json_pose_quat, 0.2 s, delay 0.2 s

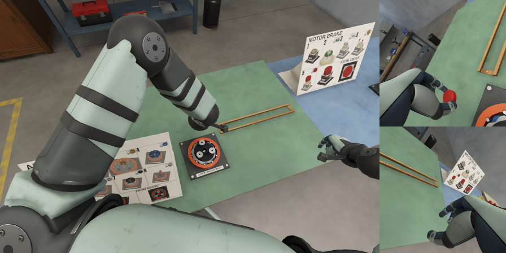R 421 -382 172, 1 0 -100, 98 -18 1, 20, tips 12 16 104, 13 62 105, 5 36 62, -8 34 55. L 488 40 117, 1 0 -100, -99 -14 -1, 13, tips 13 -22 104, 13 -56 105, 5 -38 52, -9 -36 47. Base. Head 12 60. Camera 120 12 718, 49 10 -87, 21 -98 0
{"right": {"position": [0.421, -0.382, 0.172], "rotation": [0.003, 0.767, 0.642, 0.004], "gripper": 0.020, "thumb": [0.012, 0.016, 0.104], "index": [0.013, 0.062, 0.105], "middle": [0.005, 0.036, 0.062], "ring": [-0.008, 0.034, 0.055]}, "left": {"position": [0.488, 0.040, 0.117], "rotation": [0.002, -0.756, 0.655, -0.002], "gripper": 0.013, "thumb": [0.013, -0.022, 0.104], "index": [0.013, -0.056, 0.105], "middle": [0.005, -0.038, 0.052], "ring": [-0.009, -0.036, 0.047]}, "base": [0.000, 0.000, 0.000], "head": [0.209, 1.048]}

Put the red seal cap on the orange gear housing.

{"right": {"gripper": 0.021, "thumb": [0.013, 0.016, 0.104], "index": [0.013, 0.061, 0.105]}, "left": {"position": [0.402, 0.011, 0.114], "rotation": [0.000, -0.715, 0.699, 0.000], "gripper": 0.000, "thumb": [0.013, -0.029, 0.102], "index": [0.014, -0.049, 0.103], "middle": [0.005, -0.038, 0.053], "ring": [-0.009, -0.035, 0.047]}, "head": [0.207, 1.048]}
